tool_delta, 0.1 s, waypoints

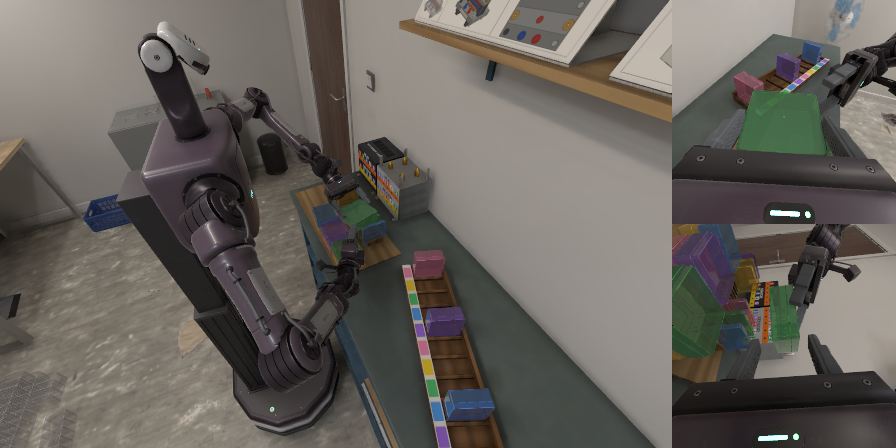R -10 739 730, 17 0 99, 0 -100 0, 60. L 1 714 841, 53 40 -75, -81 0 -58, 98. Base. Camera 943, -7 68 73, 100 10 0

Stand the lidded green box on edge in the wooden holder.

R495498497500500500500 L502501504500499500491
